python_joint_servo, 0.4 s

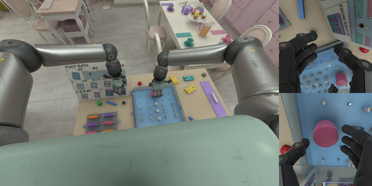R joints 80 34 -110 100 -66 -12 -32, 475 -172 100, 0 1 -100, -99 -11 0, 63, tips 0 -41 145, 23 39 146, 0 40 146, -23 39 146. L joints 85 21 -107 94 -72 -6 -44, 499 79 152, 0 0 -100, 89 -46 0, 32, tips 0 26 145, 23 -24 147, 0 -24 146, -23 -24 147. Torso joints 855. Base. Camera 120 -9 783, 46 -6 -89, -12 -99 0
right.servo_j([1.402, 0.601, -1.919, 1.738, -1.149, -0.206, -0.564])
right.gripper.move(0.063)
right.move_thumb(0.000, -0.041, 0.145)
right.move_index(0.023, 0.039, 0.146)
right.move_middle(0.000, 0.040, 0.146)
right.move_ring(-0.023, 0.039, 0.146)
left.servo_j([1.492, 0.361, -1.866, 1.645, -1.255, -0.097, -0.775])
left.gripper.move(0.032)
left.move_thumb(0.000, 0.026, 0.145)
left.move_index(0.023, -0.024, 0.147)
left.move_middle(0.000, -0.024, 0.146)
left.move_ring(-0.023, -0.024, 0.147)
torso.move(0.855)
base.move(0.000, 0.000, 0.000)

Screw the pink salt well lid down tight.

right.servo_j([1.485, 0.560, -2.058, 1.741, -1.051, -0.156, -1.452])
right.move_middle(0.000, 0.039, 0.146)
left.servo_j([1.493, 0.362, -1.865, 1.645, -1.256, -0.096, -0.774])
left.move_index(0.023, -0.023, 0.147)
left.move_ring(-0.023, -0.023, 0.147)
